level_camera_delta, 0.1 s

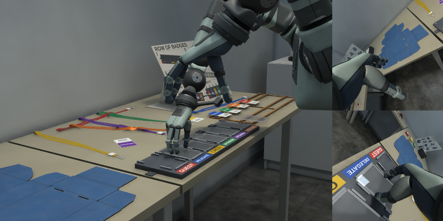R 33 394 1151, -1 100 0, -56 0 -83, 46, tips 13 11 105, 19 66 105, 5 73 106, -9 36 47. L 55 157 729, 0 100 0, 98 0 -21, 81, tips 13 10 103, 18 -89 104, 3 -90 105, -11 -90 102. Base. Camera 427, 0 24 97, 100 2 0

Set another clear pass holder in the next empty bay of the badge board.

R501499499500500500485t500508499i500500500m500491499r500500500 L500500500500500500500
